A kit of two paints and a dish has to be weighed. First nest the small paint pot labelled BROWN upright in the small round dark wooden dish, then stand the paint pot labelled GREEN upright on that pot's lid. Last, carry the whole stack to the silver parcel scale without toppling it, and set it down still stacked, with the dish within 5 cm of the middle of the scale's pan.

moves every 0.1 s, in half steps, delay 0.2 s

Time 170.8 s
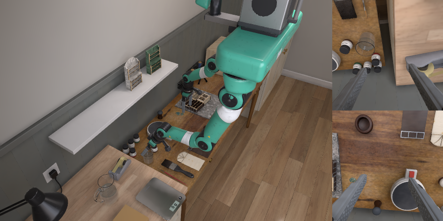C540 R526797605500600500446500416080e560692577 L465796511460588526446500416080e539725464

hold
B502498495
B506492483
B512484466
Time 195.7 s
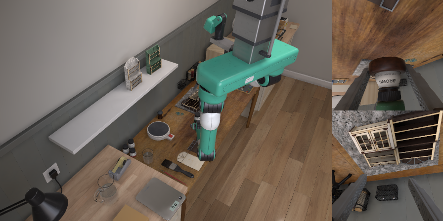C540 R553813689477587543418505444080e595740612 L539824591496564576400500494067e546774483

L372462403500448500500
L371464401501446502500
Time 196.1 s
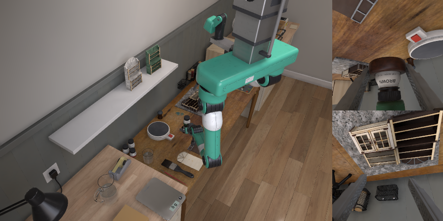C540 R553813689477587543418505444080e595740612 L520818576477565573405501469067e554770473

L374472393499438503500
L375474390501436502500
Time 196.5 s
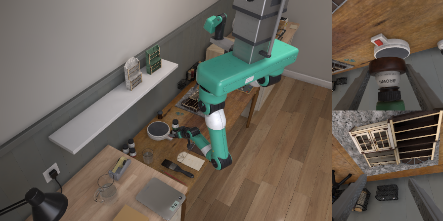C540 R553813689477587543418505444080e595740612 L501813560456565562419500442067e565768473

L396486370498434501500
L405490361498434501500
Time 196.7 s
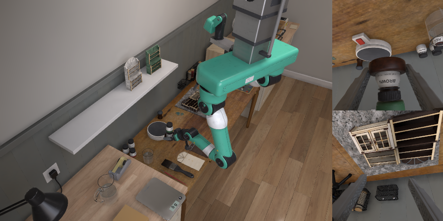C540 R553813689477587543418505444080e595740612 L492811551446564554430501429067e570767476

L415494354498434501500
L428496348499434503500
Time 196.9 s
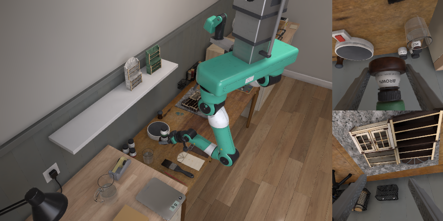C540 R553813689477587543418505444080e595740612 L484810541437565544443501418067e574767481

L443498342499434503500
L456498337498434501500
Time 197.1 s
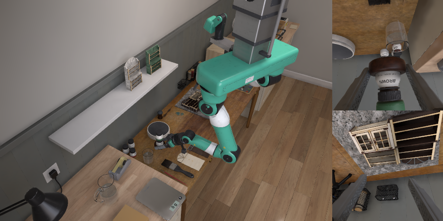C540 R553813689477587543418505444080e595740612 L478809529431565532458501409067e576767486

L470500335498434501500
L483500334498434501500
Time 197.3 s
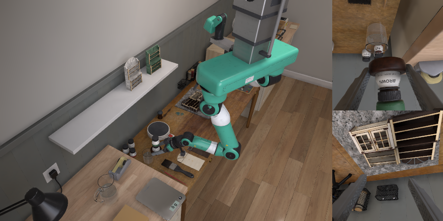C540 R553813689477587543418505444080e595740612 L473809517426564520475500403067e578767492

L496500333498434501500
L508500331498434501500
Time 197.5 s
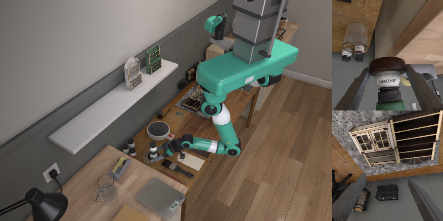C540 R553813689477587543418505444080e595740612 L471809505424565507492500400067e579767497

L520500332498434501500
L528502335498436501500
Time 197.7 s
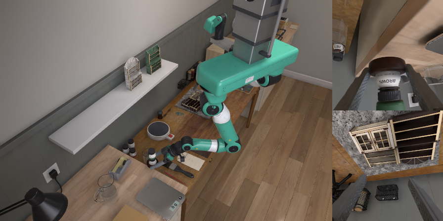C540 R553813689477587543418505444080e595740612 L471809492424564493509500400067e579767503

L535504347498440501500
L536508362498446501500
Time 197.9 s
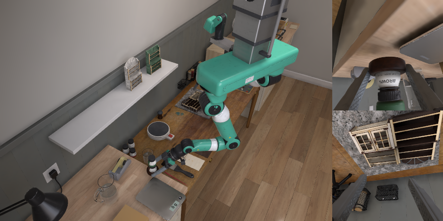C540 R553813689477587543418505444080e595740612 L473809479426564480526500403067e577768509

L534512383500454500500
L528514403500462500500
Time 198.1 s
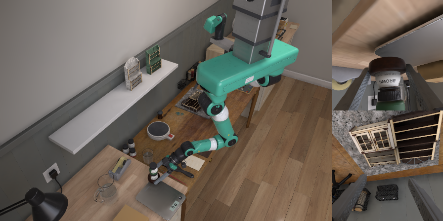C540 R553813689477587543418505444080e595740612 L476809467430564469541500409067e573768513

L522514428499472498500
L515512451497482499500
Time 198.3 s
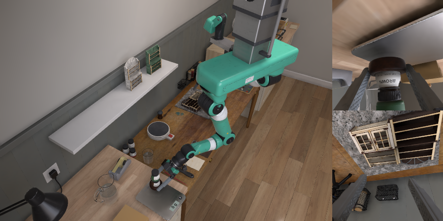C540 R553813689477587543418505444080e595740612 L478810458434564461552501414067e570769515

L509506472
hold
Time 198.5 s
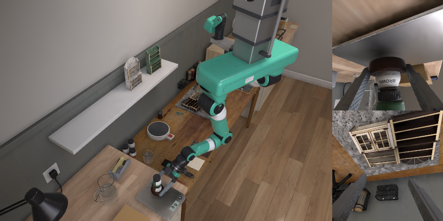C540 R553813689477587543418505444080e595740612 L480812453438564456558500419067e568770516

L502500495500498500500
hold
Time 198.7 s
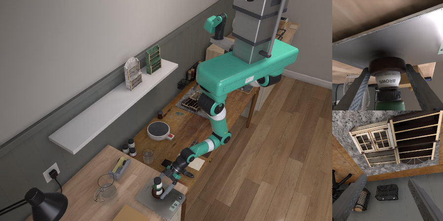C540 R553813689477587543418505444080e595740612 L481812451439564454560500420067e568770516

hold
hold
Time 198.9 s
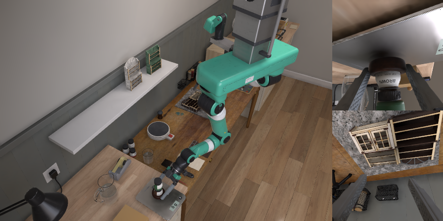C540 R553813689477587543418505444080e595740612 L481812450439564453560500420067e567770516

L500502500
L500506500
L500510500
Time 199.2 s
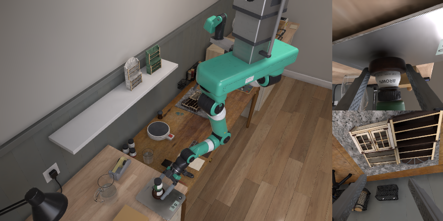C540 R553813689477587543418505444080e595740612 L481812450439564454561500420067e567770516

L500510500
L500510500
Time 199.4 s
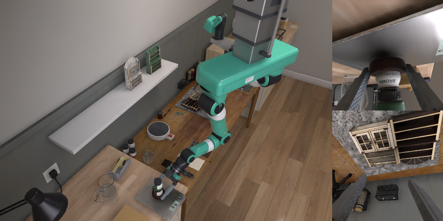C540 R553813689477587543418505444080e595740612 L481813450439564453561500420067e567770516

L500510500
L500508500
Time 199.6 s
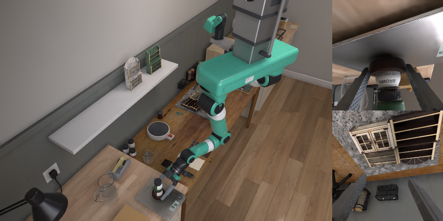C540 R553813689477587543418505444080e595740612 L481814450439564453561500420067e567770516

L500508500
L500510500
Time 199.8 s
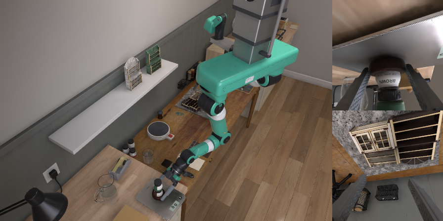C540 R553813689477587543418505444080e595740612 L481815450439564453561500420067e567770516

L500498500
hold
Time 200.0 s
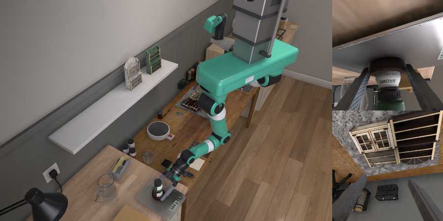C540 R553813689477587543418505444080e595740612 L481815450439564454561500420067e567770516

hold
hold
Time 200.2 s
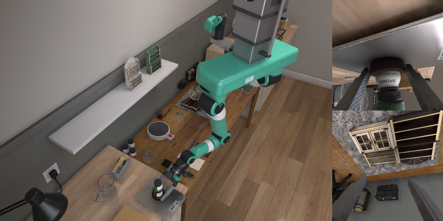C540 R553813689477587543418505444080e595740612 L481815450439564453561500420067e567770516

hold
hold
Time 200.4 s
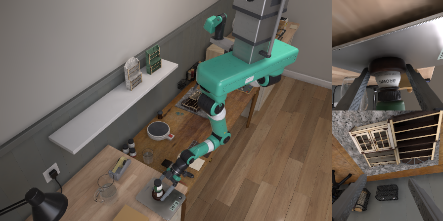C540 R553813689477587543418505444080e595740612 L481815450439564453561500420067e567770516

L499500498500500500513
hold
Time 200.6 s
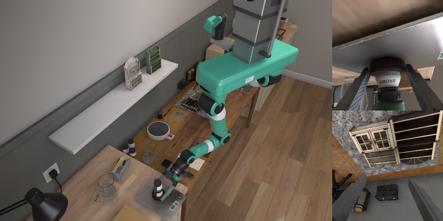C540 R553813689477587543418505444080e595740612 L481815450439564454561500420067e567770516

hold
hold
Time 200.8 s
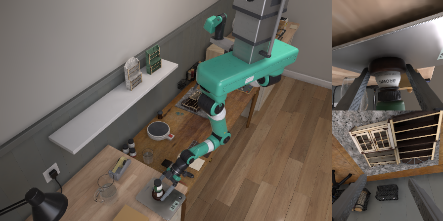C540 R553813689477587543418505444080e595740612 L481815450439564454561500420069e567770516

L503498503
L509494505499500503500
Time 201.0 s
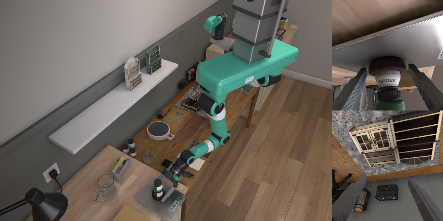C540 R553813689477587543418505444080e595740612 L481815450439564453561500420080e567770516

L519484513
L531472523496500506500
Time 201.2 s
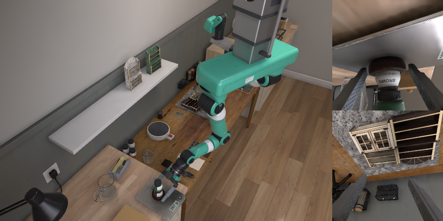C540 R553813689477587543418505444080e595740612 L481814450439564453561500420080e567770516

L545458535494500507500
L557446542493500510500
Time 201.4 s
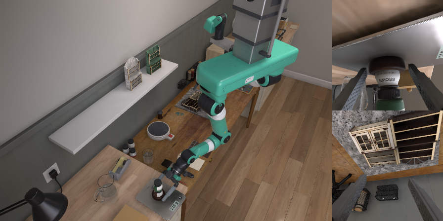C540 R553813689477587543418505444080e595740612 L483813451439564453561500420080e570769518

L560442545493500510500
L559444543493500510500
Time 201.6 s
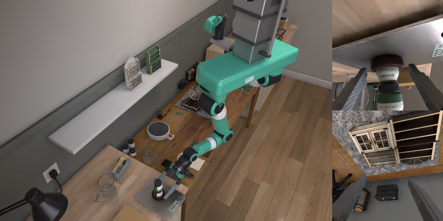C540 R553813689477587543417505444080e595740612 L486810454437562452561500420080e575765521

L547454536494500507500
L536466525496500506500
